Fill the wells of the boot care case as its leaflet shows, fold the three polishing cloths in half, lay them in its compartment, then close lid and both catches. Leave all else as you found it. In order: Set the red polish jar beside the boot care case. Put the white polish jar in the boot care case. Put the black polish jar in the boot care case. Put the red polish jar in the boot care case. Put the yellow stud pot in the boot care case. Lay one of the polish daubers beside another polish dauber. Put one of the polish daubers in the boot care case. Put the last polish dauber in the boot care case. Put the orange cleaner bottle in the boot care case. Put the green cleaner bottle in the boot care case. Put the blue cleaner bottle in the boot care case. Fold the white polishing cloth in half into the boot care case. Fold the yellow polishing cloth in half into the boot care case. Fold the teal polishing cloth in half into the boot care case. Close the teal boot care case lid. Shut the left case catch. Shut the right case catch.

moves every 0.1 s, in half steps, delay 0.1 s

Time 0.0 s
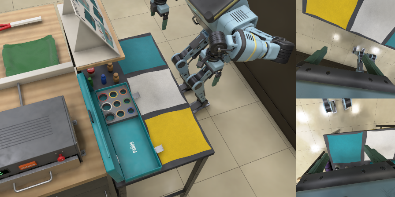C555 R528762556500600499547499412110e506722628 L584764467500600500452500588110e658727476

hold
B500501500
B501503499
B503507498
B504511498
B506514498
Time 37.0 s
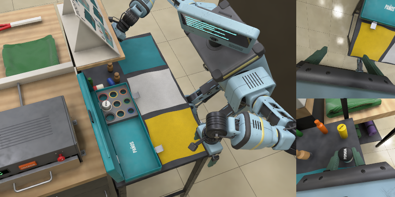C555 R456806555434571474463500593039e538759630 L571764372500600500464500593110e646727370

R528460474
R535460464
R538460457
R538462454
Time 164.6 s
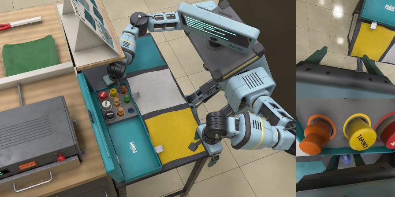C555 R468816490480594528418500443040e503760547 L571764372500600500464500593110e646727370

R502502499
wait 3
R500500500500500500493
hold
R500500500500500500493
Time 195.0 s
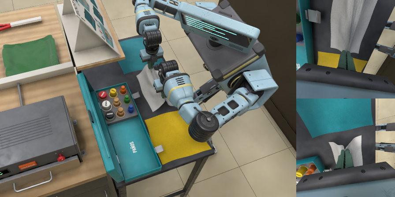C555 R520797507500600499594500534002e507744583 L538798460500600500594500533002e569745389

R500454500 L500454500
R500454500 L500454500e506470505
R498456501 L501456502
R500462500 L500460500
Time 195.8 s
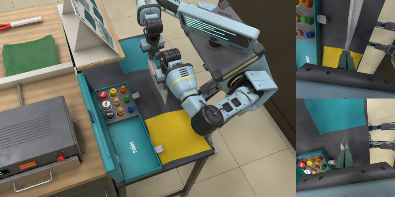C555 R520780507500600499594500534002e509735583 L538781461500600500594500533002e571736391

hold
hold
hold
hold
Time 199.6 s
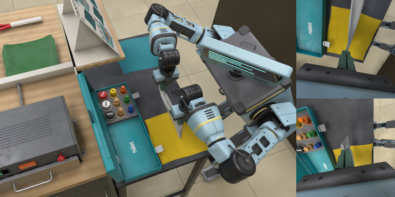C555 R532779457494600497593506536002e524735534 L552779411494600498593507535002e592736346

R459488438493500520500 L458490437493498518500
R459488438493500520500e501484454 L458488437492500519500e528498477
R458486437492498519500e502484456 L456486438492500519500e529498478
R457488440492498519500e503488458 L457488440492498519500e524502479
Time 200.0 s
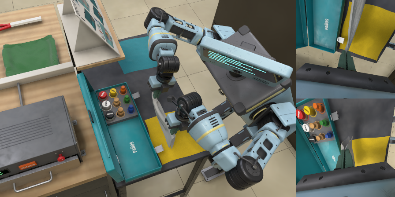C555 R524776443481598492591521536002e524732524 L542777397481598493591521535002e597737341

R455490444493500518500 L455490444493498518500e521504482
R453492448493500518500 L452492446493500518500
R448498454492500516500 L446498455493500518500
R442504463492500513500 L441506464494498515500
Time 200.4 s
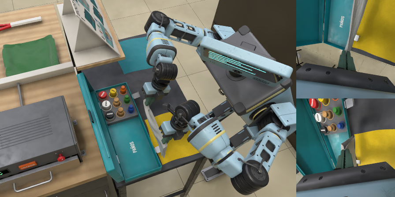C555 R514774431468594487587534535002e524731515 L532775385468594488588534534002e602737337

R438508471494500512500 L438508471494500512500
R438510474495500514500e498508484 L436510475495500514500
R436512475495500514500e498508484 L436510475495500514500
R435510474494498512500e496514485 L438510474495500514500
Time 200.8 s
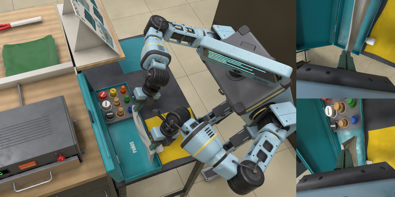C555 R500776425460590484584543533002e524733511 L519777379459590484584544533002e599740338

R438512474494500512500e497516482 L436512475494500512500
R441512474494500512500e498512481 L439512476496500511500
R449514478496500511500e497516482 L447512480497500510500
R457516482498500507500e498514484 L457518482496500508500
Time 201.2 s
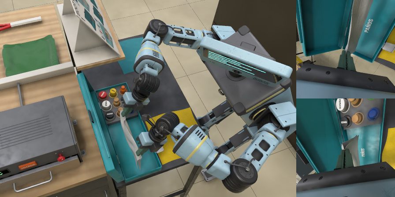C555 R487779420453586480580551532002e523736507 L506779374453586481580551532002e595743340

R465520486499500506500e498516487 L465522486498500507500
R469524488498500504500e497516490 L470524487
R473526488 L474524489500500503500
R474524489500500503500 L474524489
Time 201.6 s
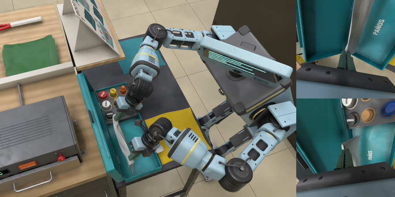C555 R479784416450584479578554531002e522740503 L498785371449584480578554531002e592747342

R477522490500500503500 L477522492498500504500
R481518492 L480520493
R488512494498500501500 L488512494
L493504498
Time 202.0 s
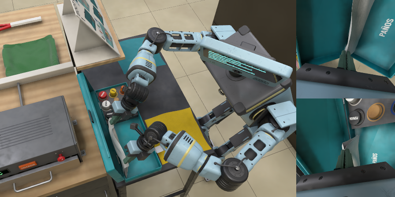C555 R475788415449583479577555531002e522743501 L494788369448583480577556531002e590749343

R497500500
L500500500
R500500500
hold
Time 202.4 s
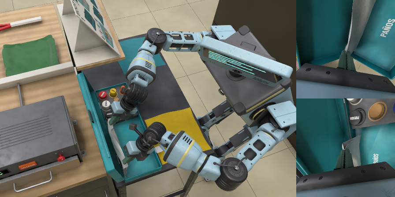C555 R474788415448583479577556531002e522743501 L493789369448583480577556531002e590749344

hold
hold
hold
hold
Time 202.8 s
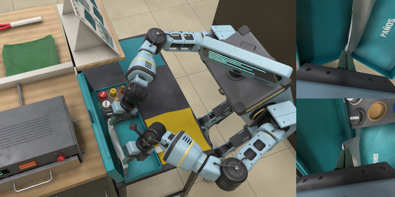C555 R475788415448583479577556531002e522743501 L493789369448583480577556531002e590749344

hold
L501502502
R503502500 L504502502
R508508504 L508508504
R515512506 L514512505
R519516508 L518516507502500499500e507500492
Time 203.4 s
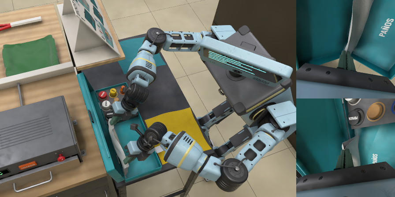C555 R476789415448583479577556531002e522743501 L494790370448583480577556530002e590750343

R522518509500500497500 L520518507500500497500e510496493
R522520509 L522518509500500497500e508502491
R522522509 L523520510
R522518509502500499500 L522518509502500499500
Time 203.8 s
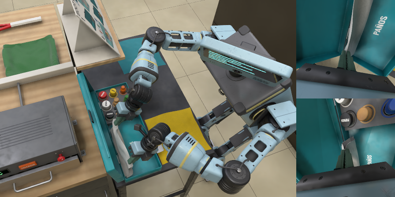C555 R481793417449583479578555531002e521745504 L499794372449584480578555531002e592750341

R523520510 L522520509
R523520510500500497500 L522520509500500497500
R523520510500500497500 L522520509
R522520509 L522520509
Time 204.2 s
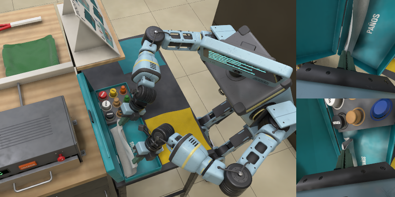C555 R485797419450584479578554531002e520746506 L504798373450584480579554531002e594752339

R522520509502500499500 L522520509502500499500
R522518509 L522520509
R522518509500500497500e499500506 L523518510500500497500
R522520509e499500506 L522518509
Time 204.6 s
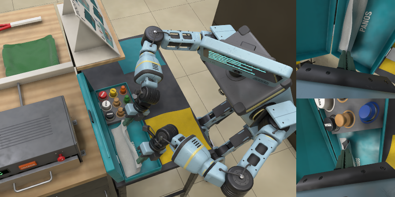C555 R490802421451585480579553531002e520747508 L509803376451585481579552531002e596754337

R522520509502500499500 L522520509
R524520509502500499500 L522520509502500499500
R524518509 L522520509
R522518509500500497500 L523520508500500497500e506498495
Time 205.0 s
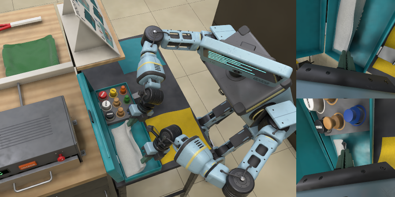C555 R495806423452586480580552532002e520748509 L513806377452586481580552532002e597755336

R520520510 L523520508500500497500e506500495
R519518508 L519516508
R516514508502500499500 L516516508
R511508504 L511508504
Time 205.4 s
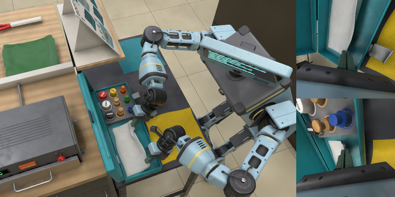C555 R499809425453586481580551532002e519749511 L518810379453586482580551532002e598756335

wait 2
R500500500
L500500500
hold
R500500500500500500514 L500500500500500500514
hold
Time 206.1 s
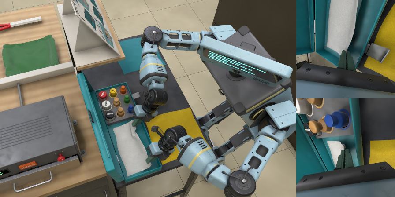C555 R500810425454587481580550532002e519750511 L519811379453586482580550532002e599757335

hold
hold
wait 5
R500498500
R500496500500500500503 L500496500500500500503
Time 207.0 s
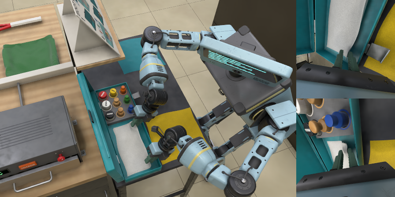C555 R500810425454587481580550532016e519750511 L519811379453586482580550532016e599757335

R500488500 L500488500
R500482500500500500505 L500480500500500500505
R501474502 L501474502500500497500
R504468502500500497512 L504468502502500496512
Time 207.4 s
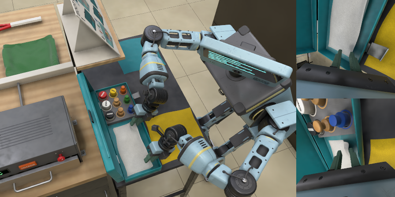C555 R500807425454587481580550532024e519748511 L519807379454587482581550532024e599755335

R507460502503500490500 L508460504504500492500
R511454504505500486512e507468502 L512454506506500488512
R514454505506500485500e507468500 L513454508505500486500
R515460506508500487500 L514458505505500486500
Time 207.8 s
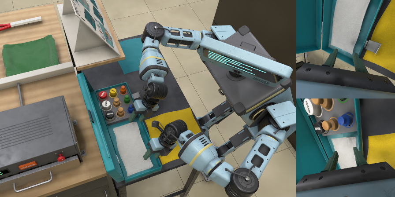C555 R502798426460590483584544533048e520744512 L521799380459590484584544533048e599752335

R511474504506500491500 L510472503504500489500
R504486502 L506486501
R500494500
R500498500499500498503 L500500500500500500503
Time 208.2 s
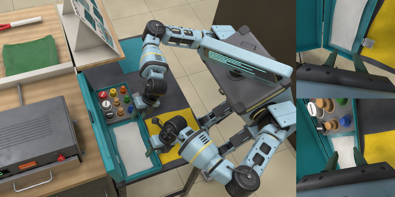C555 R504793427465593486586538535048e521741511 L522794381465593486586538534048e598748336

hold
R500500500500500500500
R500500500 L500500500
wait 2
R503502500 L504500502
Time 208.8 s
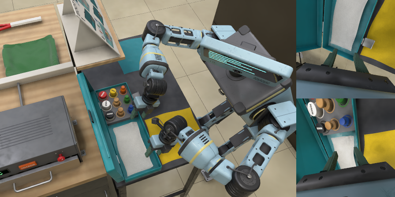C555 R504793427465593485586538535051e521741511 L522794381465593486586538534051e598748336

R508504504500500497500 L510502503500500497500
R526508511502500493500 L524508509502500493500
R542512516504500489500 L539514516504500489500
R556518521506500485500 L554518519506502485500e513502490
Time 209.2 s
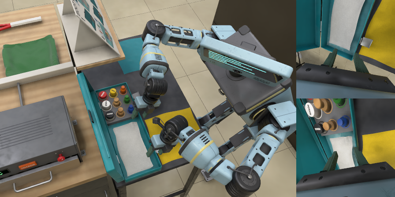C555 R506794428467593486587535535051e521741512 L525795382467593487587536535051e599748336

R562520523506502485500 L562518523507502482500e514500489
R568522527508502484500 L566520525507500482500e513502490
R570522527507500482500 L566522525507500482500e510506493
R569522526507500482500 L568522524507502482500e510508493
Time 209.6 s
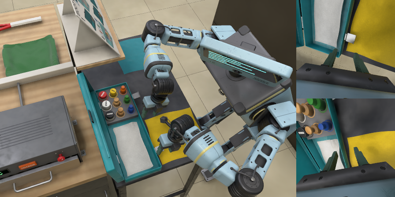C555 R519798433477597491590524535051e520743513 L538799386478597492590524535051e602749334

R566520525507500482500 L568520524507502482500e511508492
R568520524507502482500 L566518525507500482500e510506493
R566522525507502482500 L565520524507500482500
R560518523506500485500 L557518520506500485500
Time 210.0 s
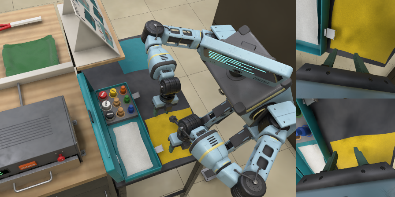C555 R534803438490599495593511536051e520745514 L552803392490599497593511535051e604750332

R549514518505500486500e500502500 L548514517505500486500
R531508512504500492500 L531510512
R516504505502500496500 L516504508502502496500
R506502501500500497500
